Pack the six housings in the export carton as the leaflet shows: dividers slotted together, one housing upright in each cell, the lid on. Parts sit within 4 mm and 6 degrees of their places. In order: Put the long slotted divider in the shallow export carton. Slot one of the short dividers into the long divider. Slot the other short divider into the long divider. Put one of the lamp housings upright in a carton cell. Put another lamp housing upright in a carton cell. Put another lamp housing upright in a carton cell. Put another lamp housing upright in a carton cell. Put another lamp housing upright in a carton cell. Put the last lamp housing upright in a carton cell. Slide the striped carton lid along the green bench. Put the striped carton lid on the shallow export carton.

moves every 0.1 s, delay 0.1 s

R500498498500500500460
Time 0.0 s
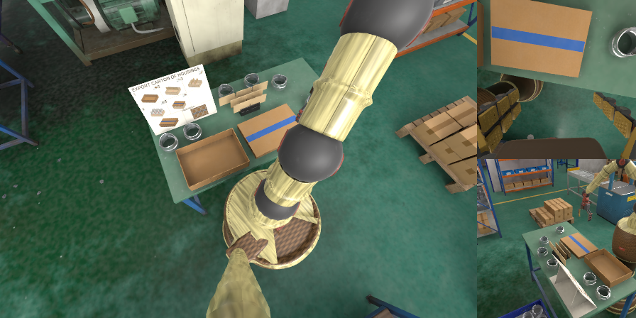C567 R591689387501600501579499562132e557544323

R495500503500498500460
R488503510500494500460
R478507520500489500500
R469510529500485500500
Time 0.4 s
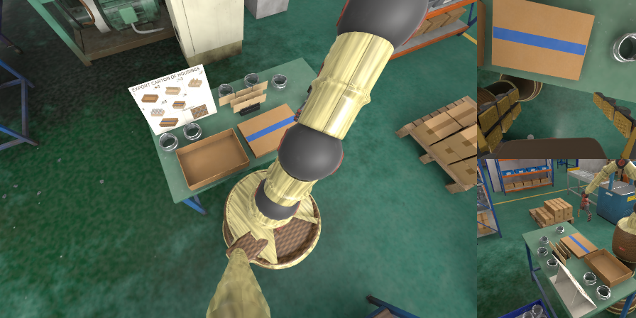C567 R587690391501600500574499568128e555545327

R463512536501482500460
R460513538501481500460
R460513537501481501460
R460513537501481501460
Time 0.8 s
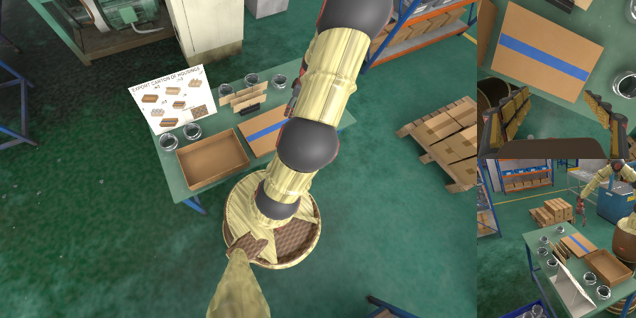C567 R572696406501600500554500584094e550551337

R461513538501480501460
R460513538501480501460
R460513539501480501460
R460513538501481500460
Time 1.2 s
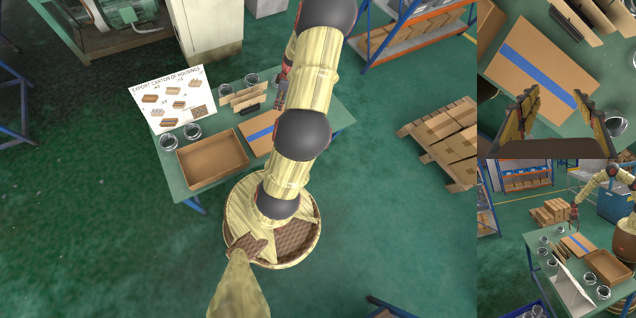C567 R556702422500600500529500596057e544559349

R460513538501481500465
R460513538501480501500
R461513538501480501500
R461513538501480501500
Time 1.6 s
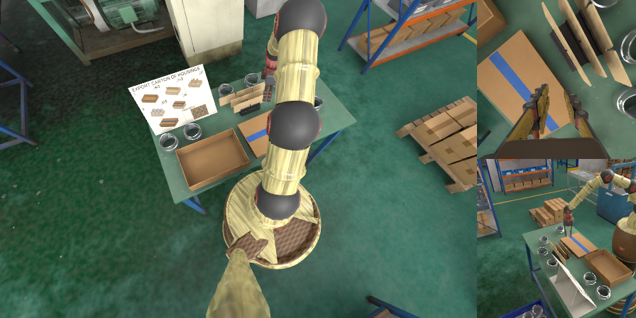C567 R541708438501600499503501600022e536570359

R461513538501481501500
R460512538501481501500
R461513537501481501500
R462512536502481501500
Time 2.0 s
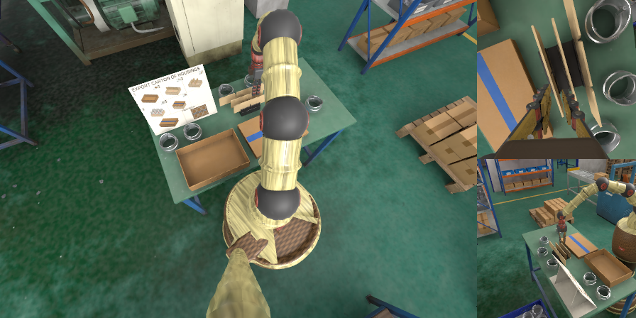C567 R525714453500600499476501597022e528583369

R468510530502484501500
R476507522501488500500
R487503513501493500500
R495500504
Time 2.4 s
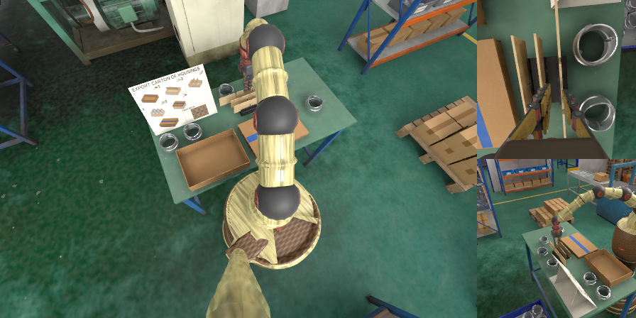C567 R515718463501600499459501591022e523593374

hold
hold
hold
hold
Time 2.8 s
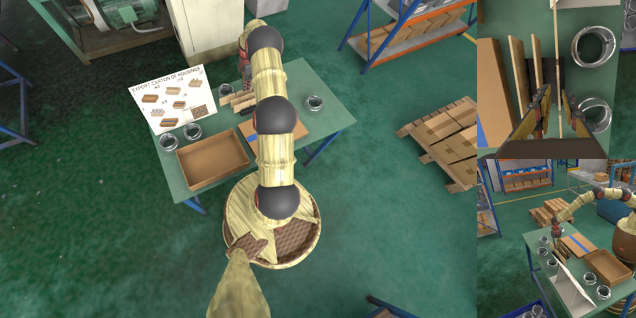C567 R515718464500600500459500591022e523593374

hold
R500497498
R500496497
hold
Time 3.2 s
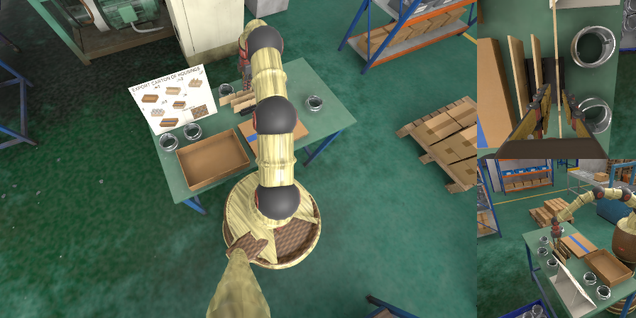C567 R515717463500600500459500591022e523593374

R500497498
hold
hold
R499504500
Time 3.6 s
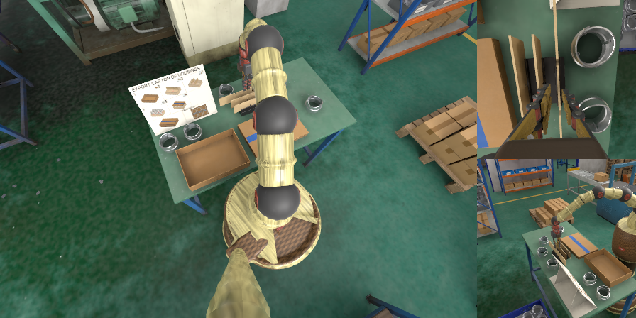C567 R515717463500600500459500591022e523593374

R498509501500499500500
R497514500
R498514500
R499514498
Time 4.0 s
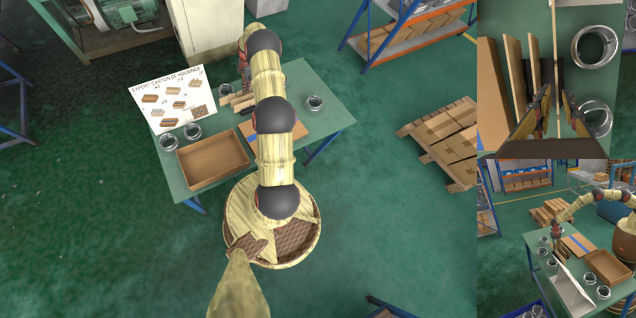C567 R514723464500600500458500591022e522597375

R500514498
R500513498
R500510498
R500506498
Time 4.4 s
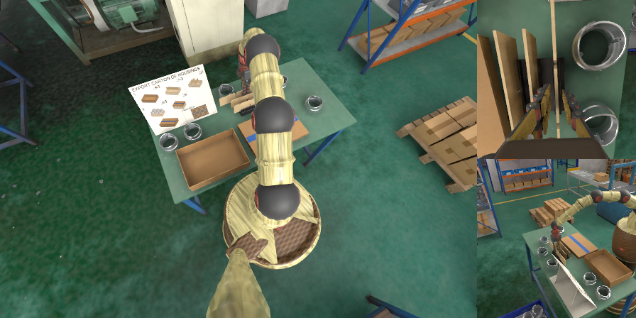C567 R514728464500600500458500591022e522601377

hold
hold
hold
hold
hold
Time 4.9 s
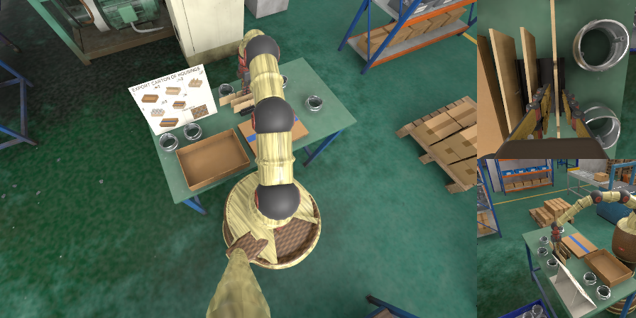C567 R514729464500600500458500591022e522601377

R500498499500500500478
hold
hold
R500497498
hold
